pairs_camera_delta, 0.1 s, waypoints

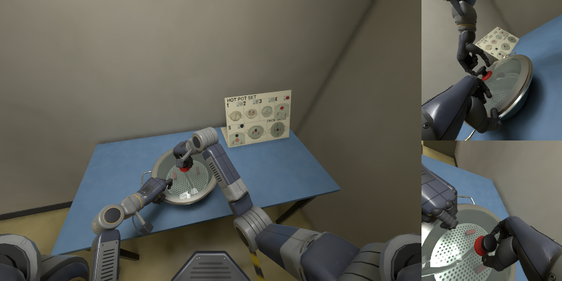R -119 99 667, 1 68 73, -83 -40 38, 29, tips 14 16 124, 15 77 125, 6 43 74, -10 41 64, -22 39 58. L -185 218 631, 19 40 90, -48 84 -27, 15, tips 18 -24 105, 18 -64 108, 6 -43 74, -10 -40 66, -22 -39 59. Base. Head 0 47. Camera 1490, 0 -68 -73

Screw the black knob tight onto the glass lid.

R: position x=-1 y=-1 z=+1 rotation rx=-0.4 ry=-35.0 rz=-37.0 grip=-4 thumb thumb_x=+1 thumb_y=+4 thumb_z=+0 index index_x=+0 index_y=-4 index_z=+0 middle middle_x=+0 middle_y=+0 middle_z=+1 ring ring_x=+0 ring_y=-1 ring_z=+2 little little_x=+0 little_y=+0 little_z=+0 | L: position x=-1 y=+2 z=+3 rotation rx=-0.5 ry=-0.2 rz=-0.4 grip=+4 thumb thumb_x=+0 thumb_y=+3 thumb_z=+1 index index_x=+0 index_y=+0 index_z=+0 middle middle_x=+0 middle_y=+0 middle_z=+0 ring ring_x=+0 ring_y=+0 ring_z=+0 little little_x=+0 little_y=+0 little_z=+0 | head pan=-0.4 tilt=-0.4
